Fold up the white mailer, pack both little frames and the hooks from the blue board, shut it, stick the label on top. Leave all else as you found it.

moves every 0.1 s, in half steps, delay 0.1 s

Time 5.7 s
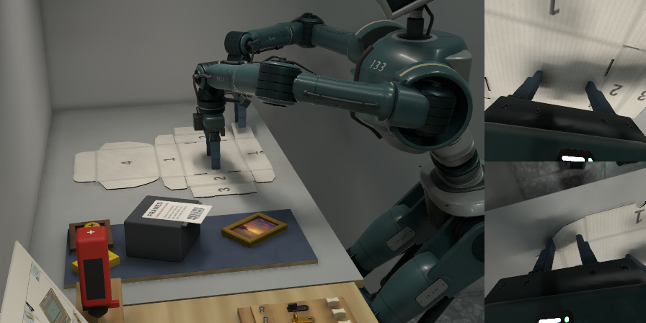C522 R497669736501600491517491402042e546619797 L479674683500600499517500401084e516607619

R506468460 L500520500
R508474454
R510482447490498497507
R512488439483498495500
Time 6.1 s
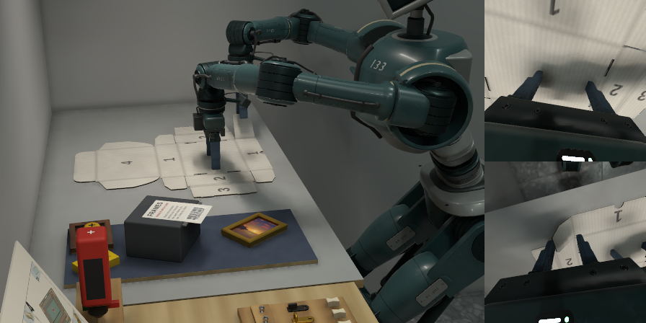C522 R498661730501600492517492402043e542616794 L479674683499600499517500401084e516607619

R513504433475498493500 L500520500501498498500
R514522431469498492500
R512542439465498491500
R509558451465500491500
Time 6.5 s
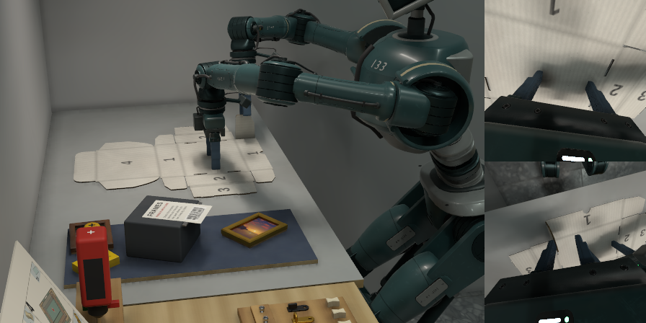C522 R500657716503597475517475405036e539616792 L479674683499600500517500401084e516607619

R505556464467500491500e517532515
R504532470470500494500
R500528484478500496500
R493524494488500499500
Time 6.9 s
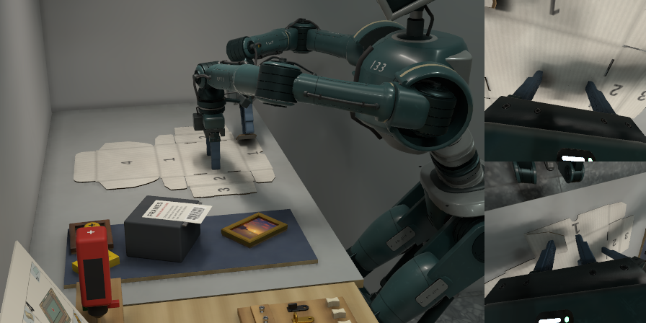C522 R502668709508589455515454412040e541623794 L479674683500600500517500401084e516607619

R467496508508500502500
R439470519523500506500
R418470528526502513500
R412486537520506520500
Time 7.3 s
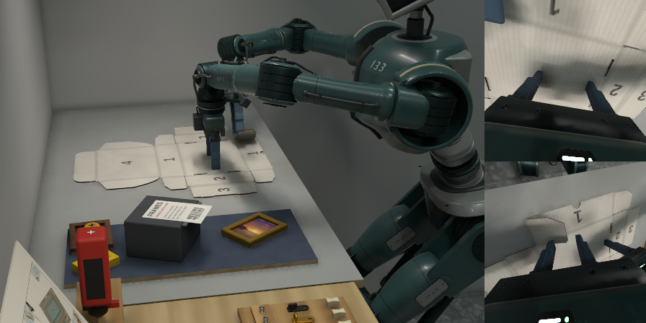C522 R493665712506592462517461409040e538622791 L479674683500600500517500401084e516607619

R407496540517506523500
R405502539514506524500e484486483
R405508539512506524500
R405514537510506525500
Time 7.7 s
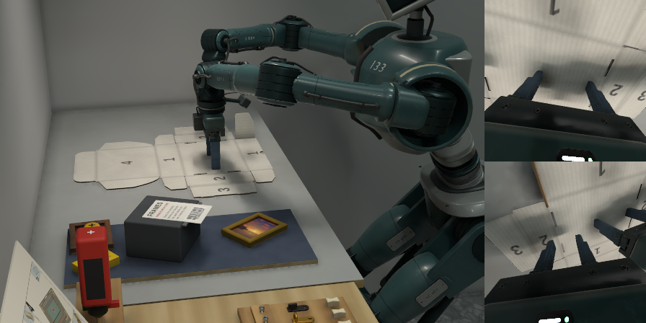C522 R473664720488596473518476405040e533619787 L479674683500600500517500401084e516607619

R406522533509506527500
R406528529507506527500
R406532527507504527500
R413534525506504526500
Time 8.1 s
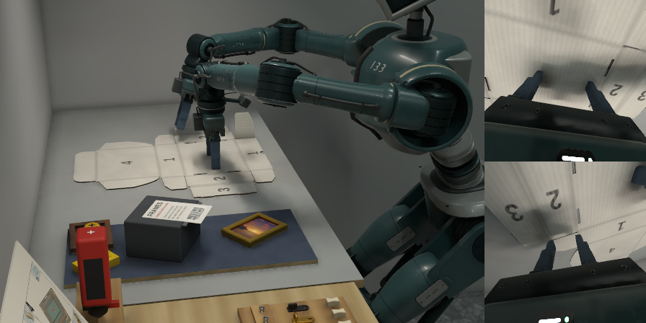C522 R454669728470593480518485403040e530621784 L479674683500600500517500401084e516607619

R445532514504502518500
R481526501
R498516493
R501508488
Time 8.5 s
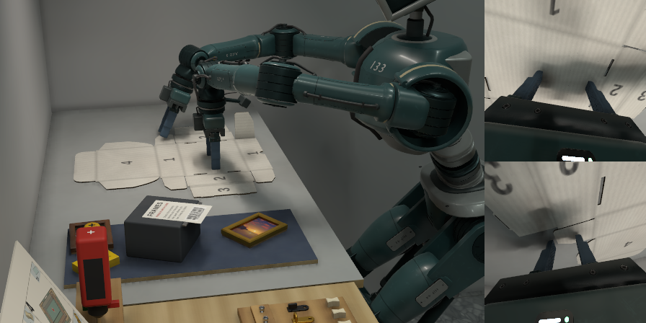C522 R444674730460590483518490402040e528624781 L479674683500600500517500401084e516607619

R501504488
R501502490
R501492490
R501480488498500499500
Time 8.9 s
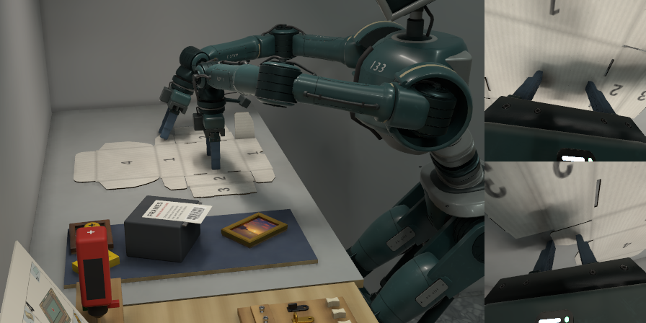C522 R445674729460590484518491402041e527624781 L479674683500600499517500401084e516607619

R502472486
R503468482
R505466474
R507464467
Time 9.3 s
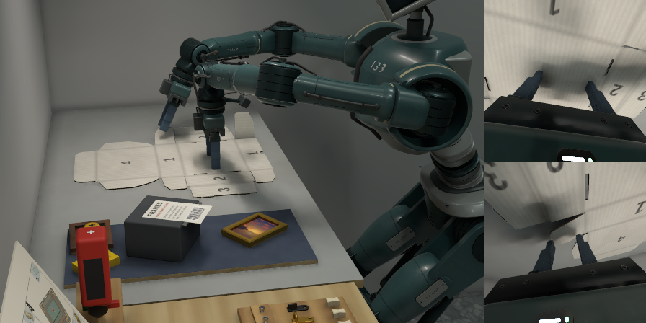C522 R445668728459590484517491402042e527622780 L479674683500600499517500401084e516607619

R507468458
R508478453497498497500
R510484447491498496500
R511492441485498494500e489496485
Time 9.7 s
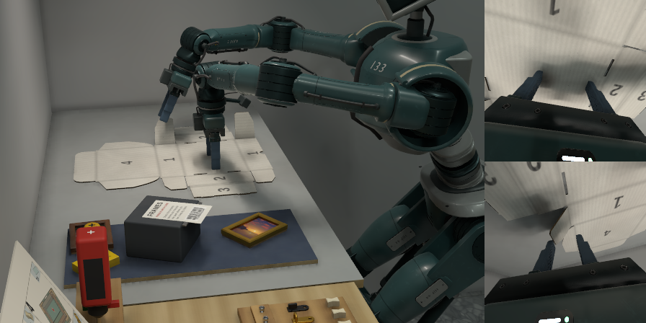C522 R446659721459590484517491402042e525618778 L479674683499600499517500401084e516607619

R513508435477498492500e491504487
R513524433471498490500
R511542441470500490500
R510556455468500489500
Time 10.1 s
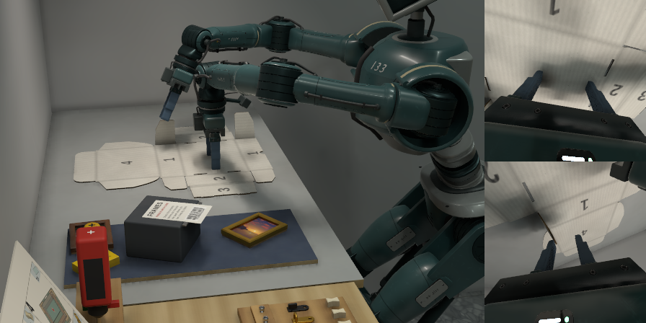C522 R448656707461587469518474405038e523618775 L479674683499600500517500401084e516607619

R505552466467500491500
R503532472470500494500 L501512498501498498460
R500532484479500494500 L503480497501498498460
R503526495489498495500 L509444488502498501460e506464479
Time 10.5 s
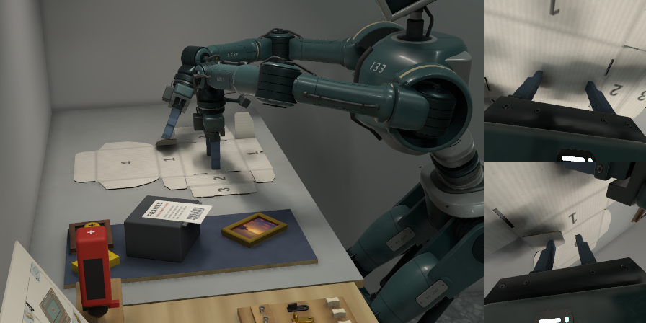C522 R450666700466580451516454413040e524626776 L479674683500600499517499401079e516607619

R518500509506496493500 L527430468504498501466e511450449
R535476517520492489460 L547446446506500502500e517456418
R548472506521488483500 L557462432506500502500e523466403
R554482489514488479500 L562468429506500500500e530472402
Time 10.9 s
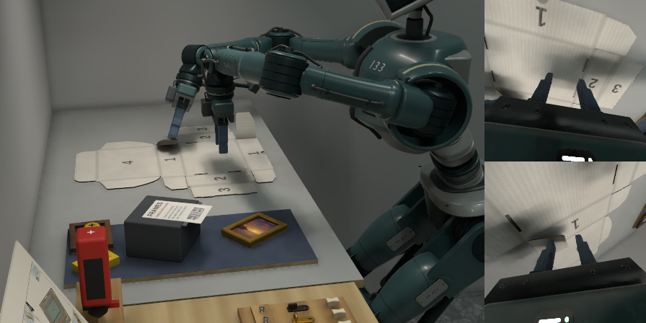C522 R455665702473585455516458411035e525625777 L486662674499600503517503402043e519599609

R562496467502488476500 L565472434506500500500
R567508449495486472500 L568480439506500500500
R571512442494486469500 L578492448504500499500
R568516445493488471500 L582504462502500499500
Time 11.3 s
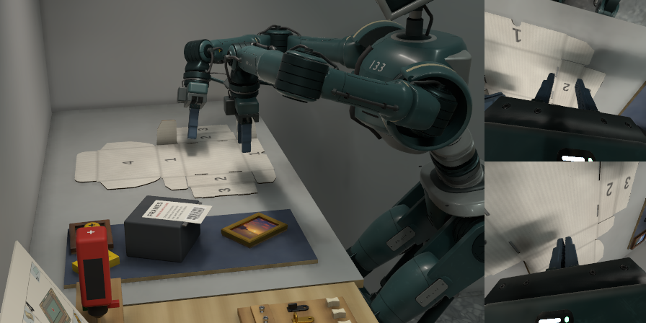C522 R468665694494589454517455412000e523623774 L500656660498600508518508402040e526594588

R558532461493492480500 L555506479
R542548480497494489500
R523552492
R507542496 L500502500500500500500
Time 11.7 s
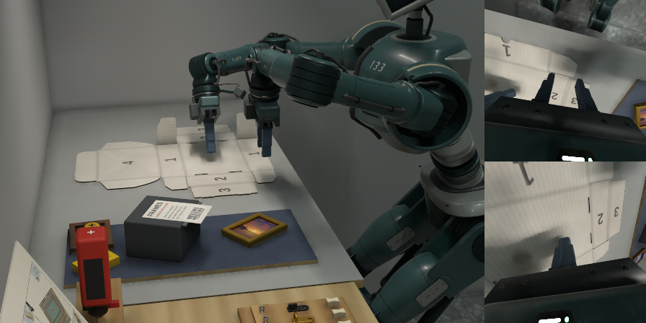C522 R479672687509587451516450415000e521628772 L510657657498600508518508402040e530594580

R501526496
R502520499
R502520499501500498500
hold
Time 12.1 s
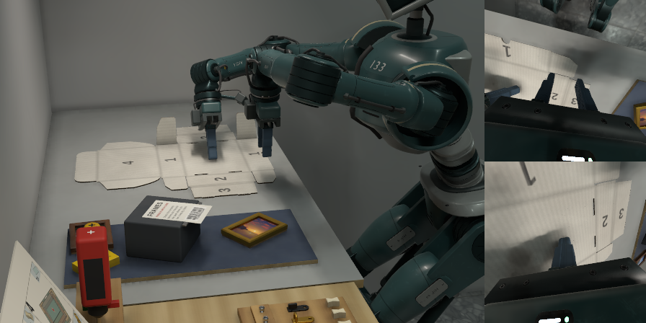C522 R480675686508587451516450415000e522630772 L510657657498600508518509402040e530594580

hold
L499528496
L503556490502502499500e498518491
L503570488504502499500e497528487
